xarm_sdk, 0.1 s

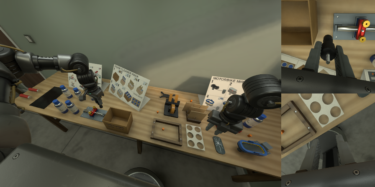R 420 -289 241, 0 -1 -100, -34 -94 0, 31. L 459 398 220, -1 0 -100, 22 98 0, 25. Base. Camera 129 20 726, 68 17 -71, 24 -97 0
right.set_servo_cartesian([420.4, -289.1, 241.3, 179.8, -0.2, -19.8])
right.set_gripper_position(237)
left.set_servo_cartesian([458.9, 397.6, 220.4, -179.8, -0.4, 167.2])
left.set_gripper_position(197)
base.move(0.0, 0.0, 0.0)

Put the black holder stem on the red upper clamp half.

right.set_servo_cartesian([420.4, -289.2, 241.3, 179.8, -0.2, -19.8])
left.set_servo_cartesian([459.3, 396.8, 220.1, -179.9, -0.4, 167.0])
left.set_gripper_position(0)
base.move(-0.1, 0.0, 2.2)
